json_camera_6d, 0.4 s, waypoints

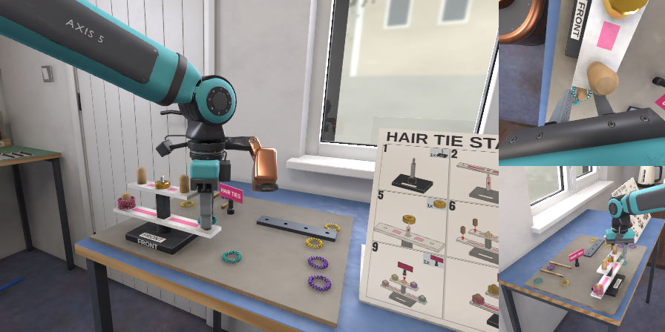R -84 101 511, -4 97 23, -6 -24 97, 37. Camera 1059, 3 -97 -23
{"arm": {"position": [-0.084, 0.101, 0.511], "rotation": [-0.997, -0.022, -0.067, -0.060, -0.235, 0.970], "gripper": 0.037}}

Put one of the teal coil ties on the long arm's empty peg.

{"arm": {"position": [-0.084, 0.112, 0.514], "rotation": [-0.998, -0.021, -0.067, -0.060, -0.235, 0.970], "gripper": 0.033}}
